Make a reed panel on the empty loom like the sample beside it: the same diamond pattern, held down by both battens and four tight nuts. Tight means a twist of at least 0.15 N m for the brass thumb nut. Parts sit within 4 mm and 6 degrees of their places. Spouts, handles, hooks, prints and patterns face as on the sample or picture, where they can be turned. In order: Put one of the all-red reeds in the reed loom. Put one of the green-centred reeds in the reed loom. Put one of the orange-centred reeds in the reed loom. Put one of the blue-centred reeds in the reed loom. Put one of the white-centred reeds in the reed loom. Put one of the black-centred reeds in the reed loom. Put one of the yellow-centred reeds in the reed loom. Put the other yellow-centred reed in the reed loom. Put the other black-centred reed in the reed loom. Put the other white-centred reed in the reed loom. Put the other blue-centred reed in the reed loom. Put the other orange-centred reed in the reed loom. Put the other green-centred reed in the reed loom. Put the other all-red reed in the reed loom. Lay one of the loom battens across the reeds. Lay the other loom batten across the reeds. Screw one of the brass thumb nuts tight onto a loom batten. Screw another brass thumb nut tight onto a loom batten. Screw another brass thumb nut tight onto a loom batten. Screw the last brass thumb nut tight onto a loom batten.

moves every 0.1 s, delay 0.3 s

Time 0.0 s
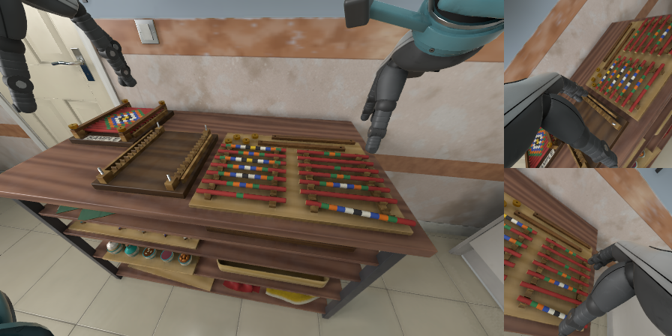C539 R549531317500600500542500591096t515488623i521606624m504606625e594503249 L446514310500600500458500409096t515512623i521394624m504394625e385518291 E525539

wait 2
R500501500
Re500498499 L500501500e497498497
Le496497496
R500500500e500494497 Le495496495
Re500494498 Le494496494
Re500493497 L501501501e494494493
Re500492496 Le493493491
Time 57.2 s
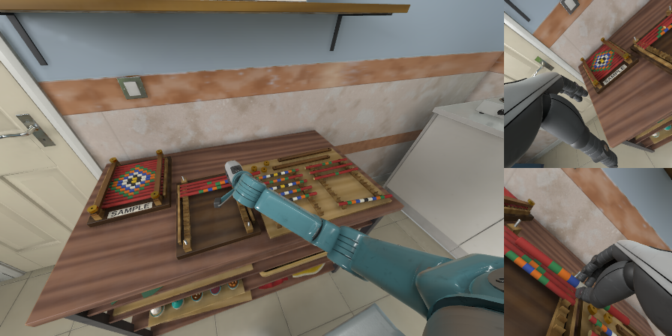C541 R475614366485587546472451583007t515536624i524558625m507559625e552602294 L395565266500600500538500407096t515512623i521394624m504394625e374538180 E478541

R489521498t502512496
R498514499t502515495i498492497m500494498
Rt502517494i498491497m500493497
hold
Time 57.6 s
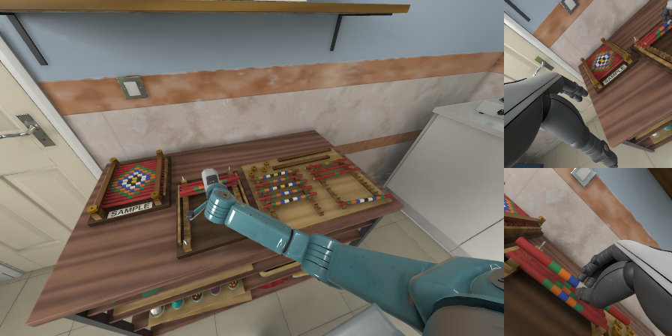C541 R460621365483583553474444579008t515536624i524558625m506559625e542602291 L395565266500600500538500407096t515512623i521394624m504394625e374538180 E478541

Rt503517494m500492497
R501500501m500493497
hold
R500501500t502514495i498492497m499494498
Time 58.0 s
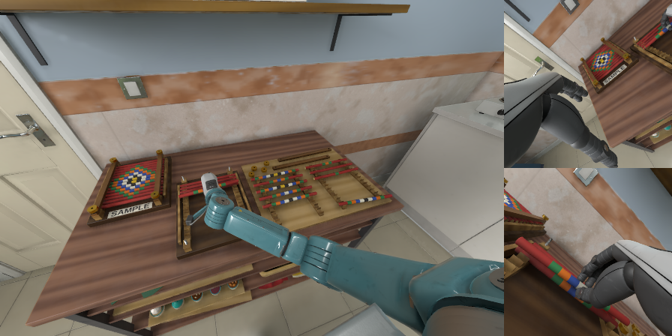C541 R459623365482583553474444579007t515536624i524558625m506559625e542603290 L395565266500600500538500407096t515512623i521394624m504394625e374538180 E478541

R500506499499502501500t502513496
R501511498499503502500i499493497m499495498
R501513499499503501500
R501512499t502512496i499494498m500496498
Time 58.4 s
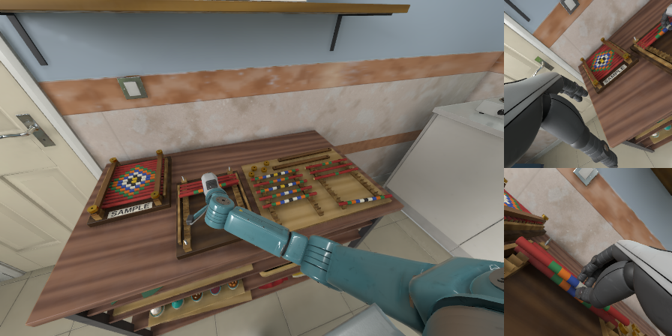C541 R459624365482583553474444579007t515536624i524558625m506559625e541603290 L395565266500600500538500407096t515512623i521394624m504394625e374538180 E478541

R500507499
hold
R500502500500500500500t501506498i499496499m500498499
Rt501505499
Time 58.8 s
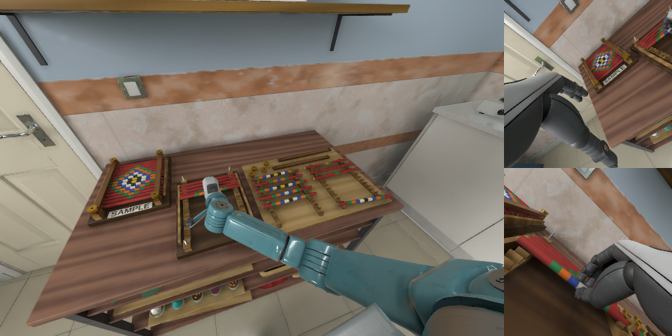C541 R460628364483583553478445580007t515536624i524558625m506559625e540604288 L395565266500600500538500407096t515512623i521394624m504394625e374538180 E478541

hold
hold
Ri500497499m500499499
Rt501503499i500499500m500499500
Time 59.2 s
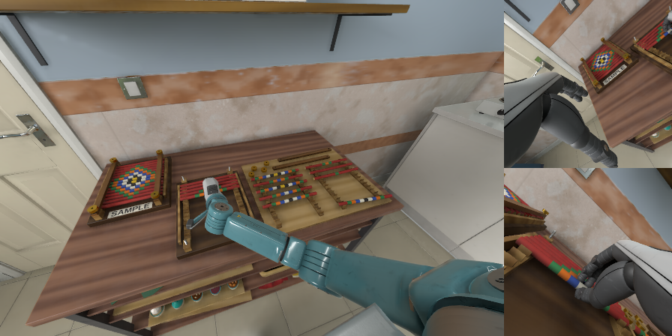C541 R459628364482583553478445580008t515535624i523558625m506559625e540604288 L395565266500600500538500407096t515512623i521394624m504394625e374538180 E478541

Rt500500499i500501500m500500501
R500500501t500499500m500501500
Rt500498500i500502500m500502500
Rt500498500i500503500m500503499
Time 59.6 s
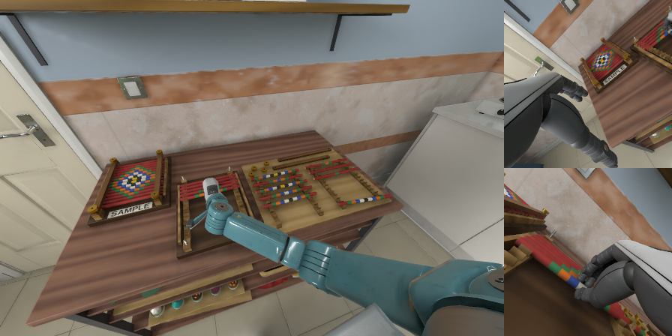C541 R459629364482583553478445580009t515534624i524558625m506559625e540604288 L395565266500600500538500407096t515512623i521394624m504394625e374538180 E478541

Rt500497500i500505500m500504500
Rt500493500i500511500m500507500
Ri500512500
Ri501512501
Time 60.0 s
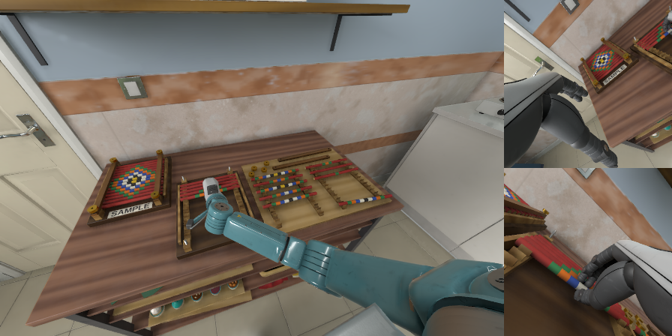C541 R459629364483583553478445580013t514532624i523559625m506561625e540604288 L395565266500600500538500407096t515512623i521394624m504394625e374538180 E478541

Rt501499500m500504501
R500495501i500499501
R500487501m500505502
R505475501499500500500i500496500m500502501
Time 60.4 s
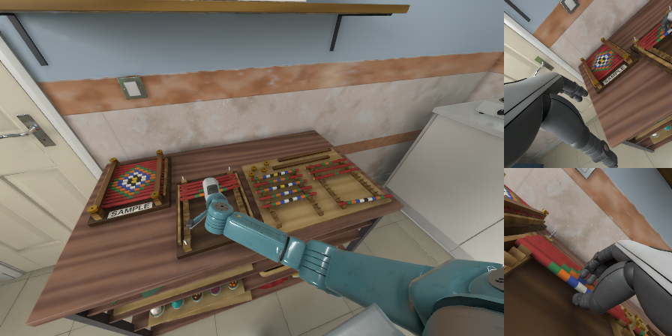C541 R460628364483583553478445580027t514526624i524571625m506565624e540604288 L395565266500600500538500407096t515512623i521394624m504394625e374538180 E478541

R513464500497500499500m500499500
R528467499495501498500e523497512
R542480499494501498500e536498512
R551493499494501498500e544500507
